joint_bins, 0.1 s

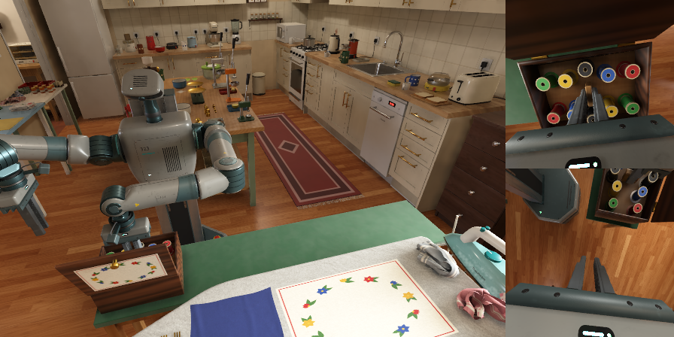R joints 142 63 -121 119 -63 94 -40, 455 -368 1036, 0 1 -100, 100 1 0, 20. L joints 97 3 -88 90 96 -92 86, 551 -107 895, 0 0 -100, -2 -100 0, 13. Torso joints 576. Base. Camera 1237 111 1633, -81 22 -54, 28 96 -3

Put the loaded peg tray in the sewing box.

128 128 128 128 128 128 128 39 127 128 128 128 127 128 128 0 128 128 128 128
